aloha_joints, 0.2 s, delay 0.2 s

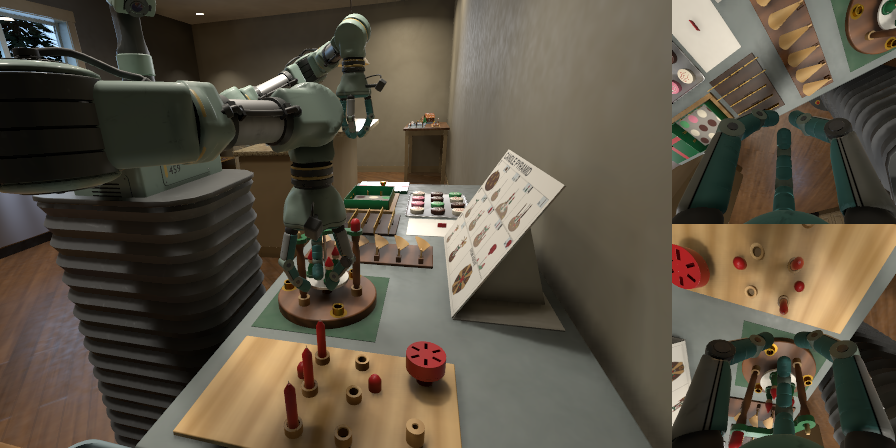R joints 95 44 -95 112 -121 106 48, 459 -200 143, -1 0 -100, -97 23 1, 28, tips 0 -22 146, 19 11 147, -19 11 147. L joints 126 55 -103 108 -108 124 -80, 423 296 322, 0 0 -100, -1 -100 0, 14, tips 0 15 147, 13 -8 147, -13 -8 147. Torso joints 385. Base. Camera 614 -660 401, -24 91 -33, 97 24 -4
[2.196, 0.958, -1.790, 1.893, -1.890, 2.157, -1.394, 0.10, 0.000, 0.015, 0.147, 0.013, -0.008, 0.147, -0.013, -0.008, 0.147, 1.659, 0.760, -1.651, 1.956, -2.108, 1.859, 0.832, 0.20, 0.000, -0.022, 0.146, 0.019, 0.011, 0.147, -0.019, 0.011, 0.147, 0.385, 0.000, 0.000, 0.000]

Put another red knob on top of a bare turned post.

[2.196, 0.958, -1.791, 1.892, -1.891, 2.156, -1.396, 0.10, 0.000, 0.015, 0.147, 0.013, -0.008, 0.146, -0.013, -0.008, 0.146, 1.517, 0.917, -1.690, 1.968, -2.189, 1.739, 0.867, 0.20, 0.000, -0.022, 0.146, 0.020, 0.011, 0.147, -0.019, 0.011, 0.147, 0.385, 0.000, 0.000, 0.000]
